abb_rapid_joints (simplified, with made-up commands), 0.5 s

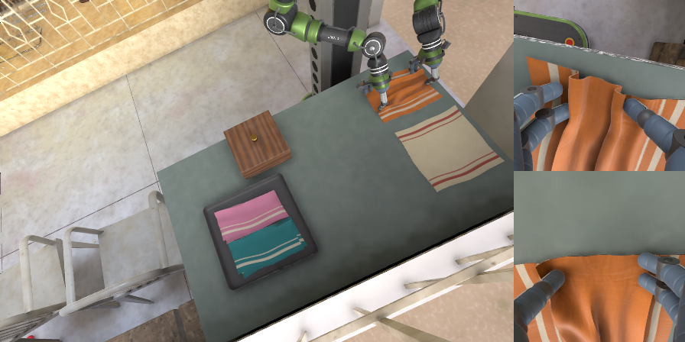R joints -42 -25 110 -32 -59 -124, 309 -83 17, 0 1 -100, -100 7 0, 75, tips 0 -45 146, 12 47 147, -12 48 147. L joints -32 -28 112 -28 -54 -133, 313 122 17, -1 0 -100, 100 7 -1, 56, tips 0 34 145, 12 -45 146, -12 -34 146. Torso joints 720. Base. Camera 864 -617 1081, -43 -1 -90, 40 89 -20
T_ROB_R: MoveAbsJ [-41.7,-25.1,110.4,-32.1,-59.1,-123.8], v10, fine, tool0;
T_ROB_R: g_MoveTo 75.3;
T_ROB_R: Set_thumb [0.0,-45.1,145.8];
T_ROB_R: Set_index [11.5,46.8,146.7];
T_ROB_R: Set_middle [-11.5,47.8,146.7];
T_ROB_L: MoveAbsJ [-32.4,-27.7,112.0,-28.0,-54.2,-133.0], v10, fine, tool0;
T_ROB_L: g_MoveTo 55.9;
T_ROB_L: Set_thumb [0.0,33.6,145.0];
T_ROB_L: Set_index [11.5,-44.9,146.5];
T_ROB_L: Set_middle [-11.5,-34.1,146.2];
Set_torso [719.9];
Set_base [0.0,0.0,0.0];

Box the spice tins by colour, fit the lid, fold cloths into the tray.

T_ROB_R: MoveAbsJ [-41.5,-25.8,116.1,-30.6,-63.5,-127.0], v50, fine, tool0;
T_ROB_R: g_MoveTo 76.0;
T_ROB_R: Set_thumb [0.0,-42.2,145.3];
T_ROB_R: Set_index [11.5,47.0,146.7];
T_ROB_R: Set_middle [-11.5,47.0,146.8];
T_ROB_L: MoveAbsJ [-32.3,-28.6,117.9,-26.9,-58.2,-135.6], v50, fine, tool0;
T_ROB_L: Set_thumb [0.0,37.1,145.0];
T_ROB_L: Set_index [11.5,-37.3,146.5];
T_ROB_L: Set_middle [-11.5,-35.5,146.2];
Set_base [-0.2,-0.1,0.0];
